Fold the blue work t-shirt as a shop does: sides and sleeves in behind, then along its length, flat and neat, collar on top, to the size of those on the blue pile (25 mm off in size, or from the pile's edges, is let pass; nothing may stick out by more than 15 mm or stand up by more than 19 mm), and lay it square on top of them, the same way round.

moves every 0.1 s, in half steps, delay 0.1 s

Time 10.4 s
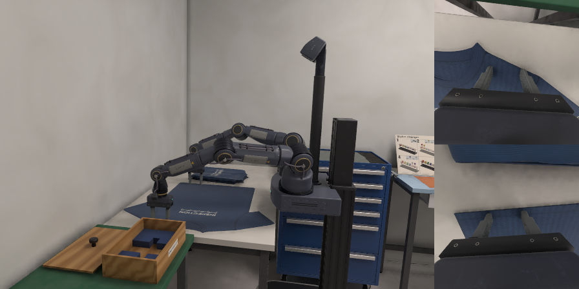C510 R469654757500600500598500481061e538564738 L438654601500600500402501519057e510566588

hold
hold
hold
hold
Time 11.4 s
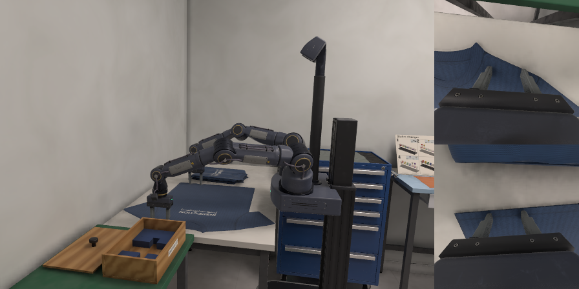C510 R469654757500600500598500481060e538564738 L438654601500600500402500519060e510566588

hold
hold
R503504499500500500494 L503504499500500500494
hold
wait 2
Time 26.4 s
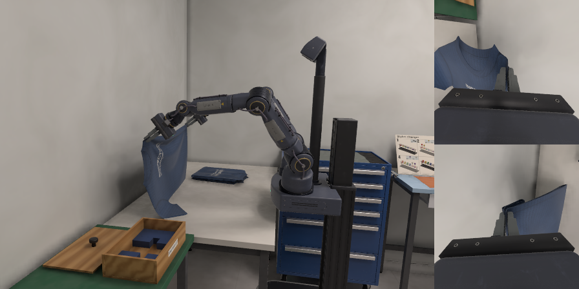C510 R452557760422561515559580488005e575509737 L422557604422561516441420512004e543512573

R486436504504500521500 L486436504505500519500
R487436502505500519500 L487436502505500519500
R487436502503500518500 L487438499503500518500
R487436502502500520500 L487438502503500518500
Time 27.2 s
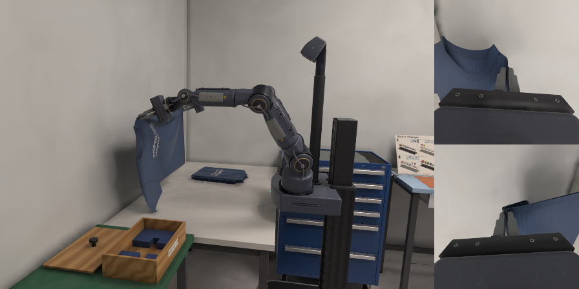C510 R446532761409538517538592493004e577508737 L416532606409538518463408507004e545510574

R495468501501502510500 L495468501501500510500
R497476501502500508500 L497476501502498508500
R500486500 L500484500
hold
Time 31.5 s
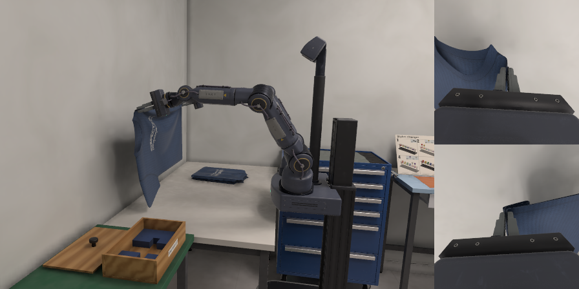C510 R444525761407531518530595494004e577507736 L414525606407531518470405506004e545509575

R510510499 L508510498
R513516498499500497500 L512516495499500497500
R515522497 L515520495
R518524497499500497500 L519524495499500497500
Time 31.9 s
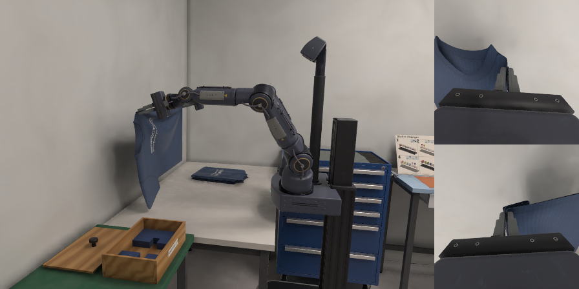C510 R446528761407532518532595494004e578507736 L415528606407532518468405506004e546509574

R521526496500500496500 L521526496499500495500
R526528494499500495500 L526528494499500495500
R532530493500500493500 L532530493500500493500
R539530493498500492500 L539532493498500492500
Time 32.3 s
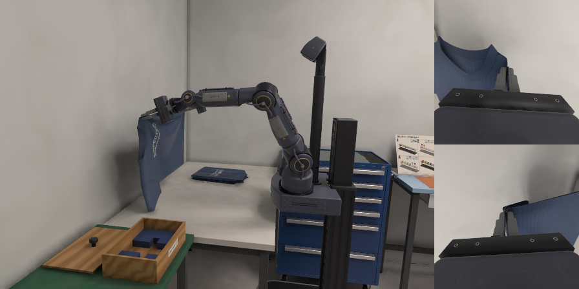C510 R450534760408536518535593493004e581505736 L419534605408536518465407507004e549507574

R544532491498500492500 L544532491498500492500
R549534491498500492500 L549534491498500492500
R550536490499500490500 L550536490499500490500
R550536490499500490500 L550536490499500490500
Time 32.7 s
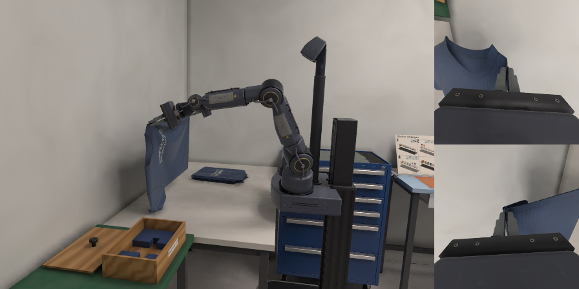C510 R459541759411541517540591492004e587503735 L428541603411542517459409508004e555504572

R550536490497500489500 L550538490497500489500
R551538492497500489500 L550538490497500489500
R549536491497500489500 L550536490497500489500
R549536491499500490500 L550536490499500490500
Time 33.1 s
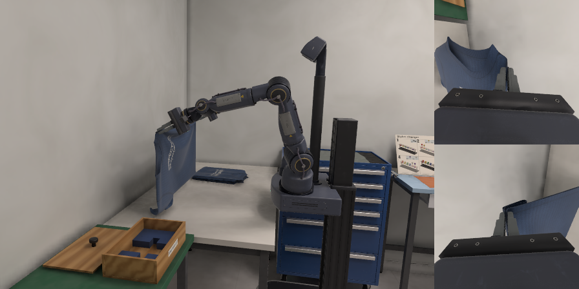C510 R469549757414548517547588491004e593500734 L438549601414548517453412510004e561501571

R550536490500500488500 L550536490499500490500
R550534490499500490500 L550534490497500489500
R550536490497500489500 L550536490498500487500
R549536491497500489500 L550534490498500487500
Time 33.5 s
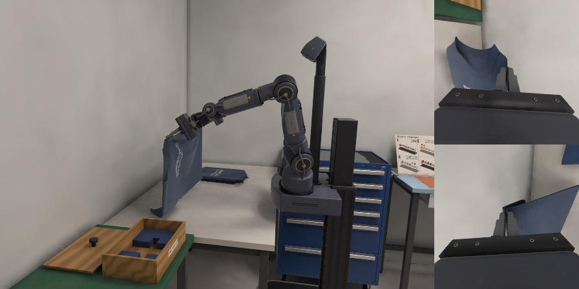C510 R479557755418554516553584490004e599498733 L448557599418555516446416511004e567499570

R550536490498500487500 L549536491497500489500
R550534490497500489500 L549534491497500489500
R550534490497500489500 L550536490499500490500
R550536490497500489500 L550536490499500490500
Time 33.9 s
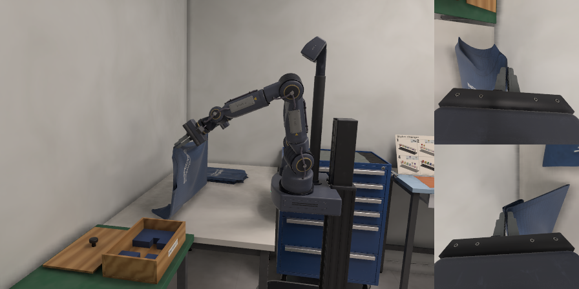C510 R489565753422561515560579488004e604497732 L458565597422561515440421512004e572498569

R549536491499500490500 L549536491497500489500
R549536491499500490500 L548536489497500489500
R549536491497500489500 L550536490497500489500
R552536491498500487500 L550536490497500489500
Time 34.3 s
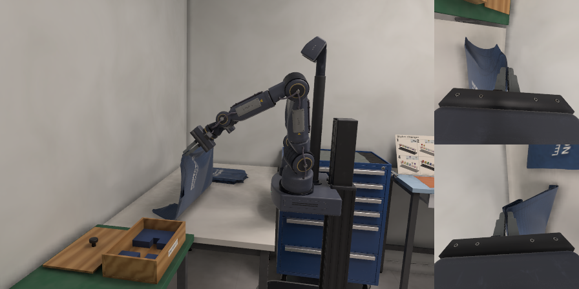C510 R498572751427566514565575487004e609496731 L468572595427567514434426513004e577497569

R550536490498500487500 L550536490497500489500
R547534490499500490500 L547534490499500490500
R546534492499502490500 L544532491499500490500
R543530493498502492500 L542530492499500490500
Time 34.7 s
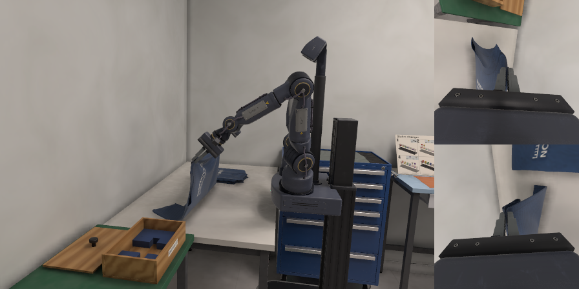C510 R508580749432572513571569486004e613496729 L478580594432572514429431514004e581496570

R542528492498500492500 L540530491499500490500
R536524493498500492500 L537526492498500492500
R531522495498500492500 L532522493498500492500
R526518494 L529518494
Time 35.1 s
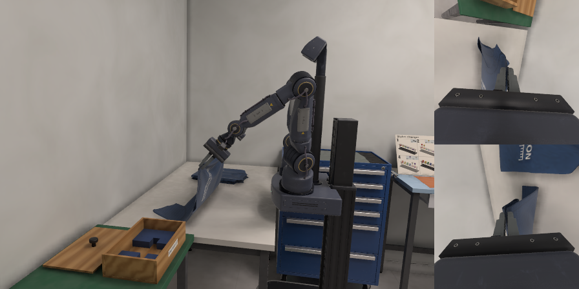C510 R516586747436576513575565485004e615495728 L485586592437576513425435515004e584495570

R524516495500500496500 L524514495500500496500
R521512496500500496500 L521512496499500497500
R518510497 L515510497499500497500
R513506498499500497500 L511506497499500497500
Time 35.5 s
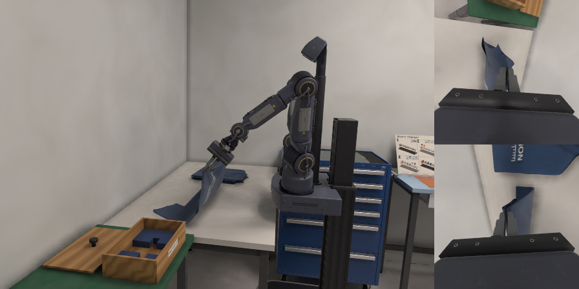C510 R520589747439578512577563485004e616495727 L489589591439578512423437515004e585495570

hold
hold
hold
hold
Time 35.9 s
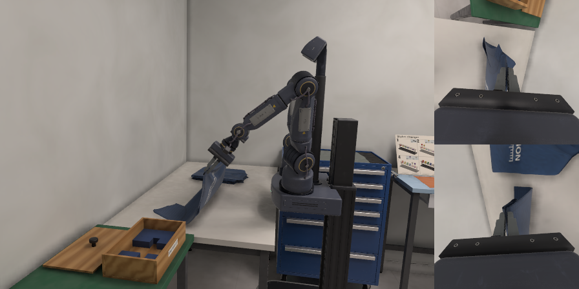C510 R521590746439579512577562485004e617495727 L490590591440579512423438515004e586495570

hold
hold
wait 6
R507502500499500497500 L507502500499500497500
R513506498 L514506496
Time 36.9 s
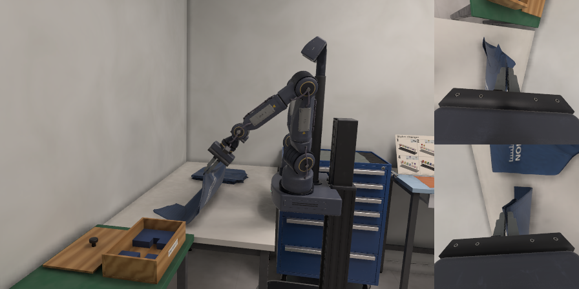C510 R521590746439579512577562485004e617495727 L490590591440579512423438515004e586495570

R520510498500500496500 L519510495498500496500
R524514495499500495500 L522512494499500495500
R528516495499500495500 L526516494499500495500
R531520495499500495500 L532520493500498493500
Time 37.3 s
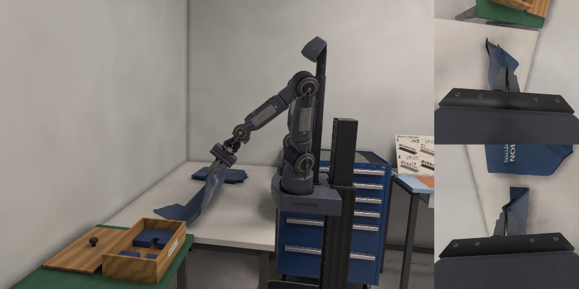C510 R524593746442581511579559484004e617495727 L494592590442581512421441516004e586495571

R535522495500500493500 L536524491498498492500
R538526494499500490500 L538526490498500492500
R541530494499500490500 L541530489498500492500
R544534491497500489500 L544532491499500490500
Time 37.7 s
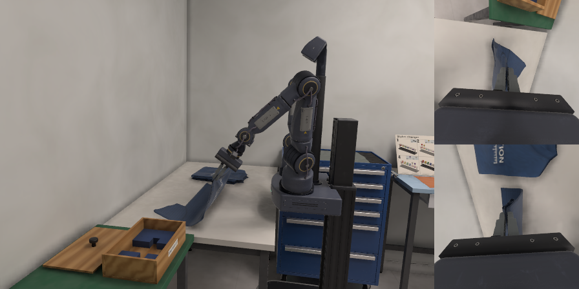C510 R531598745446584511582555484004e618495726 L501598589446584510418445516004e588495571

R546534492497500489500 L544534491499500490500
R545534494499500490500 L544536491497500489500
R543536493499500490500 L545538489497500489500
R543538493497500489500 L543538490497500489500
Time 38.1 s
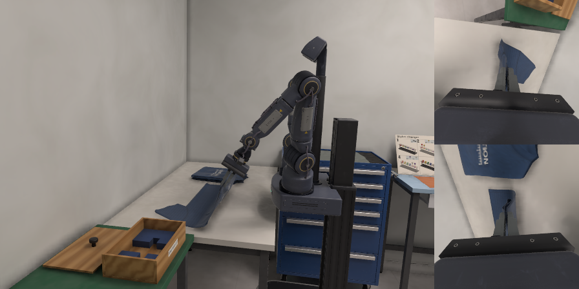C510 R540605743452587510586549483004e618495726 L510605587452587509414451517004e588495571

R543538493497500489500 L543536490499500490500
R543538493499500490500 L543538490497500489500
R542538492499500490500 L540538491497500489500
R542538492497500489500 L540538491497500489500
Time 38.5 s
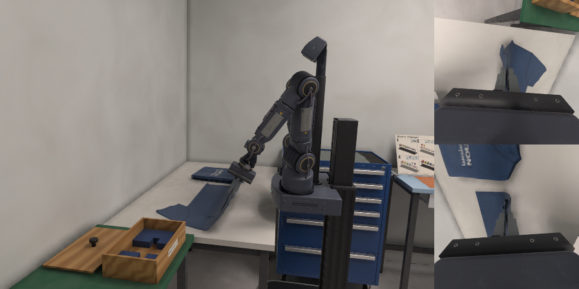C510 R549613741458591508589542483004e616495728 L518613585459591508411458518004e586495570

R541540494499500490500 L540540491499500490500
R539540493498502492500 L540540491498500492500
R531532495500500493500 L532534493497500494500
R526528494500500493500 L526528494499500495500e472506496
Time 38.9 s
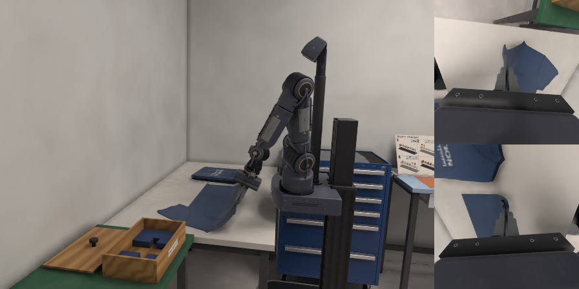C510 R556622740464593506591536482004e611496730 L526621583465593507409464518004e580496569

R524524495499500495500e462502498 L522524494499498495500e476508493
R525526493499500495500e447502495 L526528494497498494500e473512482
R529532494500500493500e430504494 L531534495497500494500e470520469
R531538495498500492500e420512495 L534542494497500494500
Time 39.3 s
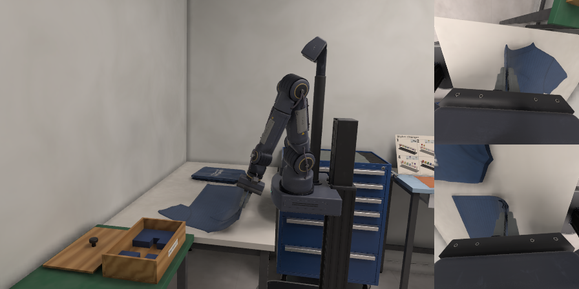C510 R561627739468595506593533482004e603497731 L530627582469595506407469518004e575498568

R535542495499500490500e415520499 L536546493500500493500
R536542493499500490500e412528504 L534546494500500493500
R535542495500500493500e410536508 L534544494498500492500
R534542494500500493500e412544512 L534544494498500492500
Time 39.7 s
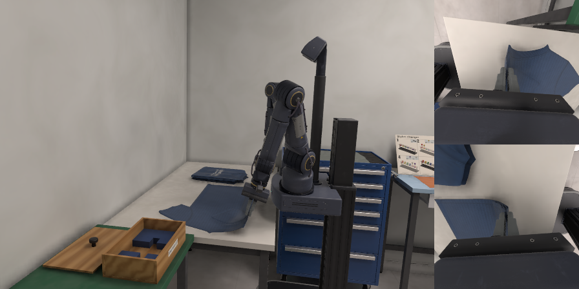C510 R568636738474596505595527482004e586501730 L537636581474596505405473519004e569505558

R531542495500500493500e422548515 L531540495497500494500
R528538495500502493500e431550515 L528538495499500495500
R523534497499500495500e442548512 L524534495499500495500
R521530496499500495500 L521530496499500495500
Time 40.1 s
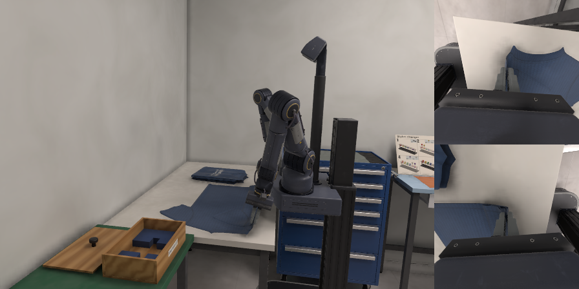C510 R573644737478598505596522481004e569510733 L543644580478598504404478519004e562514548

R518528497499500495500 L518526497499500495500
R513522498499500495500 L514522496499500495500
R510518499499500495500 L511518497499500495500
R507512500 L507514500
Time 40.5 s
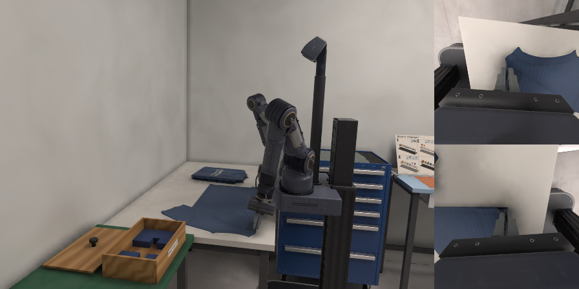C510 R576650736482598503596518481004e560519735 L545650579482598504404481519004e559522543

L504506500499500497500
R503502499
hold
L503500499
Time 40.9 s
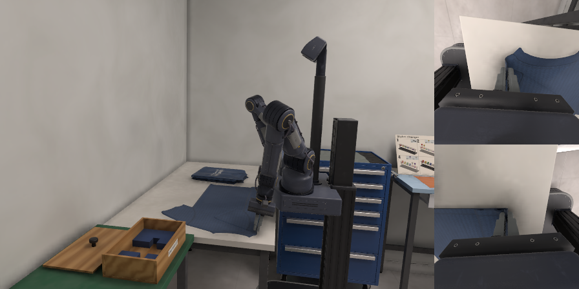C510 R577651736483598503597518481004e558521736 L546651579483599503403483519004e557524542

hold
hold
R507500500499500497500 L507500500499500497500
R512500500499500495500 L513500498499500495500
R514500499498500492500 L515500497498500492500
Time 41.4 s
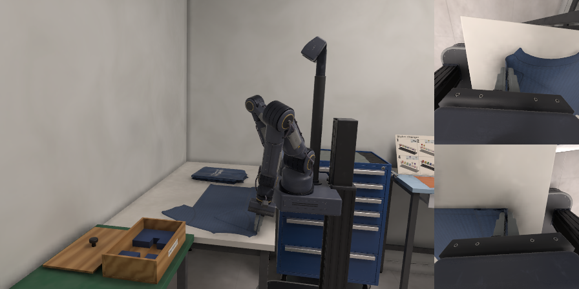C510 R577651736484599503597516481004e558521736 L547651579484599503403484519004e557524542

R514500499498500492510 L514500496500500493510
R513500498499500495504 L513498498499500495505
R511498497500500496511 L513498498499500495511
R511498497500500496500 L513498498
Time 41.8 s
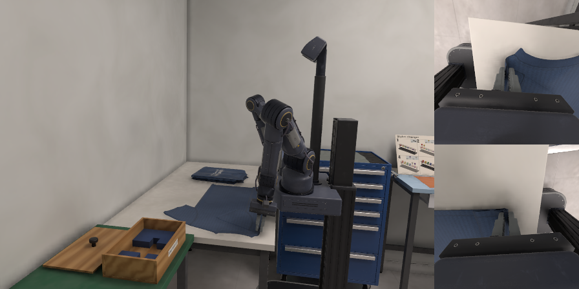C510 R580652735488599502597512481014e559520736 L549651579489599502403488519013e556522544

R511498497500500496508 L509498496499500497509
R513496498499500497500 L511496497499500497500
R513496498499500497516 L512496500498500496522
R510498499499500497500 L512498500499500495500
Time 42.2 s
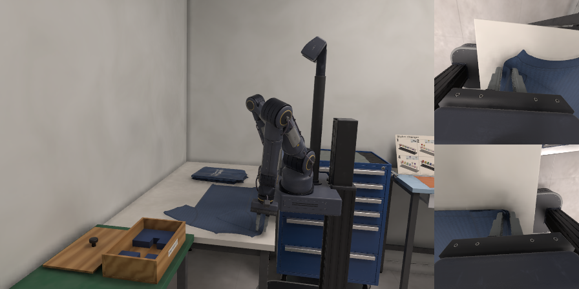C510 R582651735491600502598509481014e559520735 L551651578491600502402491519029e555521545

R510498499499500495519 L510496499500500496504
R507488500 L508488498499500497500
R507478500499500497505 L507478500499500497505
R505470499499500497500 L505470499499500495500
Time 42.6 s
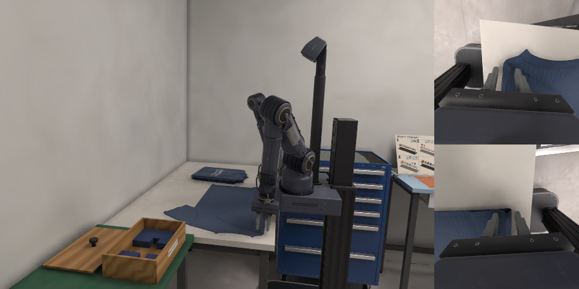C510 R583649735494600501598506481038e561518735 L553649578494600501402494519039e555519548

R503466499499500495500 L504466500499500495500
R500462500499500495500 L502462501499500495500
R497464501500500496503 L500464500500500496503
R495470501499500497500 L495470501499500497500
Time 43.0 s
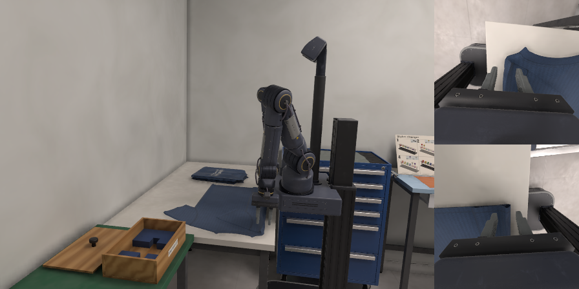C510 R583642735497600500598503481041e575507734 L553642578498600500402498519042e558509559

R492476502499500497500 L489476503
R492480502499500497500 L489478503
R490480501 L488480500
R489480503499500497500 L488480500499500497500
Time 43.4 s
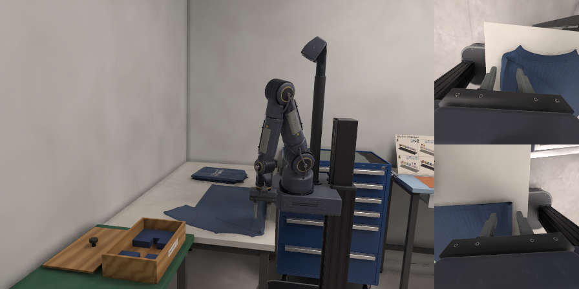C510 R581637735499600500598501481041e590501735 L551637578499600500402499519042e562502568

R492484502 L492484502
R496492500 L498490503501500498500
hold
hold
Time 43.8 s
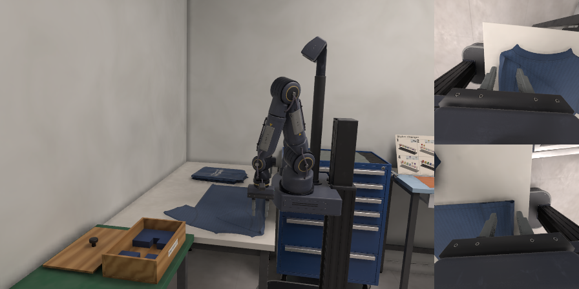C510 R580635735500600500598500481041e597500735 L549635579500600500402500519042e567501567

hold
hold
R495498501 L490498501
R486496504 L478496506
R479496504 L468496511
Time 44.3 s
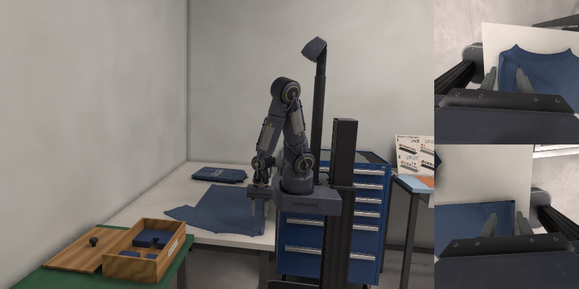C510 R579635735500600500598500481041e597500735 L548634579500600500402500519042e567501566

R475494504 L460494516
R469494505 L450492519
R461494507 L441492521
R456494509 L434492526
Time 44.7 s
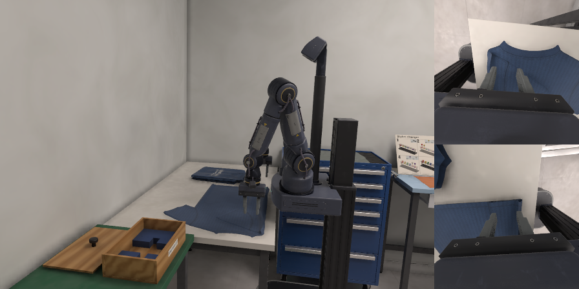C510 R573634736500600500598500481041e596500736 L538633582500600500402500519042e564502567

R450494510500500500497 L427492530
R447494511500500500497 L421492533
R443496511 L417492535
R443496511 L417494535
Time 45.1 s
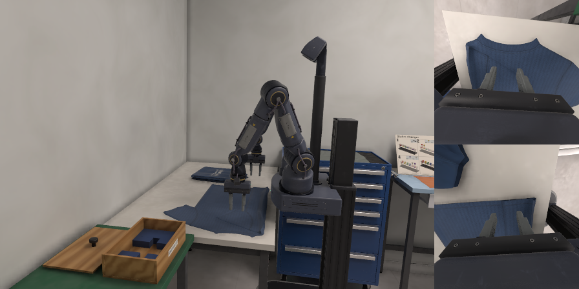C510 R562633739501600500598499481041e593502737 L523632589500600500402500519042e557505568

R440498511 L416496537500500500503
R443498511 L418496538
R440498511 L418496538
R440498511 L420498539
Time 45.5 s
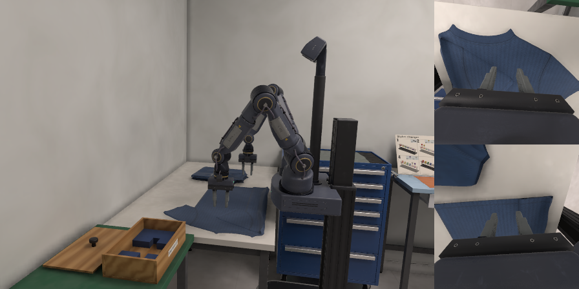C510 R550632741501600500598499481038e587504738 L505631596501600500402501519043e546510571

R436500511 L418500542
R435500513 L416502546
R432502514 L415502550
R432504514 L416502553
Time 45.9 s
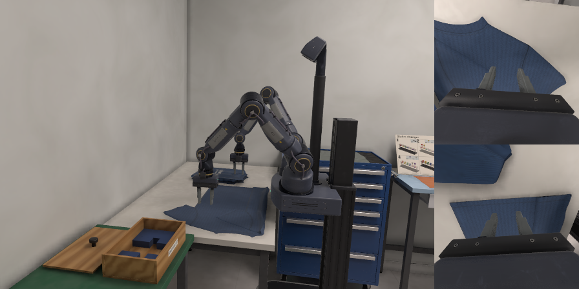C510 R536633744501600500598499481038e580508740 L488631605501600500402501519045e536517575

R431506515 L417504556
R432506514 L420506553
R432506514 L420508553
R437508512 L424510551
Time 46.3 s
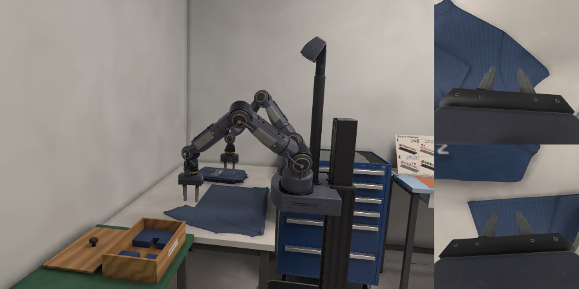C510 R521634747501600500598499481038e572514741 L470633617501600500402501519045e525526583

R440510511 L428510548
R446512510 L436510542
R453514510502500501497 L443514534
R461520507502500501497 L451522529
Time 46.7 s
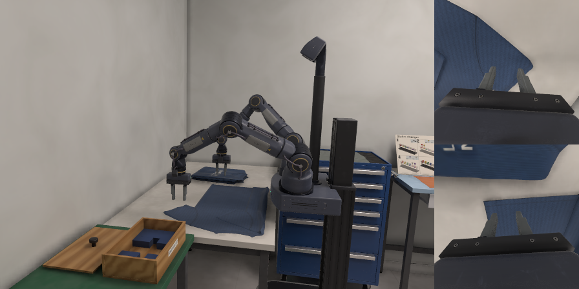C510 R509637749500600500598499481038e564520742 L455635626501600500402501519045e517538592

R471524506 L460528521
R477530503 L469536517
R482534503 L476540514
R487534502 L483538509
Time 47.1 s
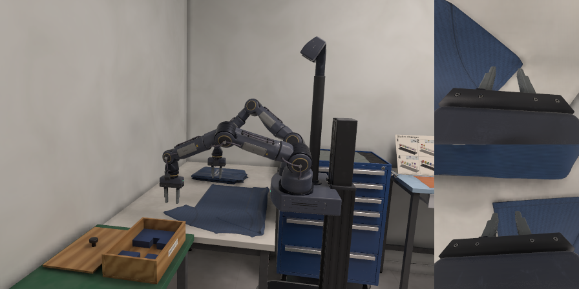C510 R503642750500600500598500481035e558527742 L447642631501600500402501519045e512549599

R492526502 L485528505
R497512501 L495514501
L500504500
hold
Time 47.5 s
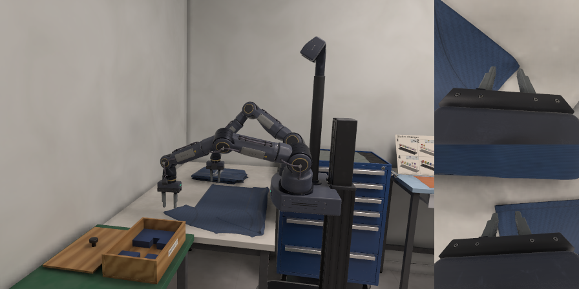C510 R501647751500600500598500481035e555531743 L445647632501600500402501519045e510557603

hold
R501502498 L501502498
R501504498 L503504499
R503508499 L503508499
R503510499 L503510499
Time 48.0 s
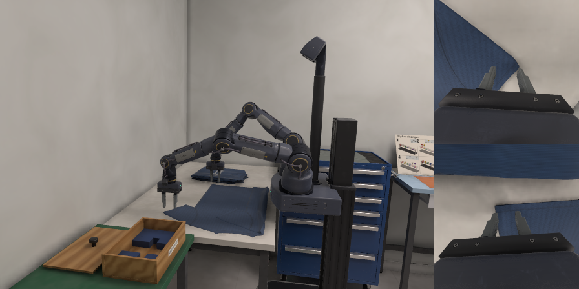C510 R501648751500600500598500481035e555532743 L444647632500600500402501519045e510557603

R503514499 L503514499
R503516499 L503516499
R503518499 L503518499
R501516498 L502516497
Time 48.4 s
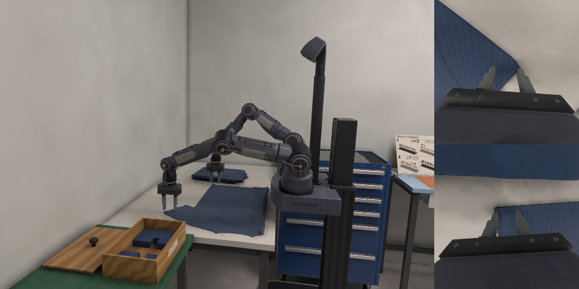C510 R501651751500600500598500481035e553534743 L445650632501600500402501519045e510559603

R501514498 L504516498
R503512499 L503514499
R503510499 L503510499
R502506501 L503506499500500500497
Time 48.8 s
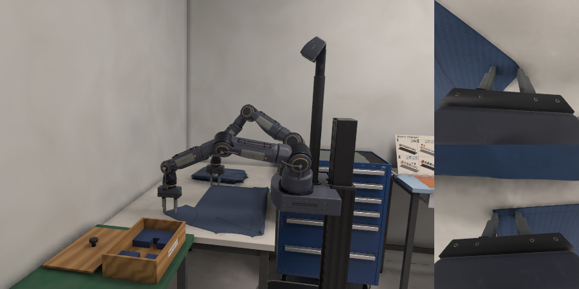C510 R501654751500600500598500481035e552536744 L445654632501600500402501519045e509561603

R503504499 L503504499500500500496
L503504499500500500509
hold
hold
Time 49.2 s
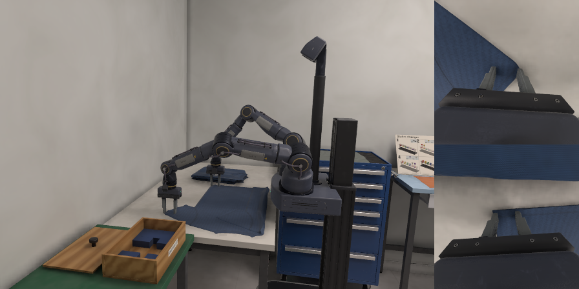C510 R501655751500600500598500481035e552536744 L445654632500600500402500519041e509562603

hold
hold
hold
hold
R503504499500500500496 L505504499500500500495
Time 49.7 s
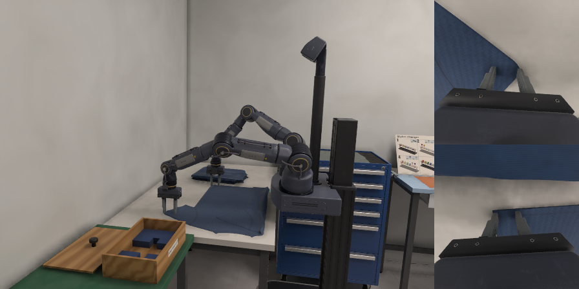C510 R501655751500600500598500481035e552536744 L445654632500600500402500519044e509562603

R505504499500500500491 L508504498500500500490
R508504498 L511504497
R510504499500500500490 L511504497500500500490
R511504497 L511504497
